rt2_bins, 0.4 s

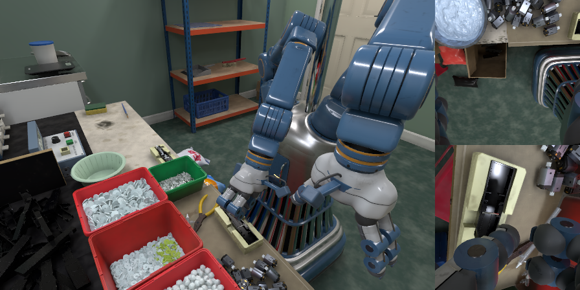R 519 238 71, 42 9 -91, 89 18 42, 6, tips 0 -1 114, 15 27 95, -15 28 95. L 500 440 209, 0 0 -100, 0 -100 0, 115, tips 0 72 116, 15 -71 117, -15 -71 117. Camera 795 560 510, -47 -71 -52, -83 55 -1

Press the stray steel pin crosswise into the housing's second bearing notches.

0 107 113 158 128 128 128 242 128 128 128 128 128 128 128 128 128 128 128 128 128 128 128 0 128 128 128 128 128 128 128 128 128
